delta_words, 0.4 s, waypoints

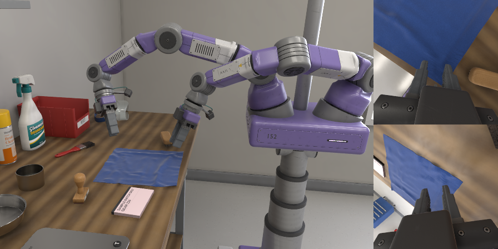R -252 427 1092, 30 83 -47, -36 55 76, 25. L -27 444 1052, -40 91 -14, -33 0 94, 29. Camera 1404, 1 34 94, 100 -3 0

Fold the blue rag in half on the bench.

R right 11 up 20 near 72 tipaway 24 cw 22 tipleft 7 open 4 L up 23 near 59 cw 18 tipleft 1
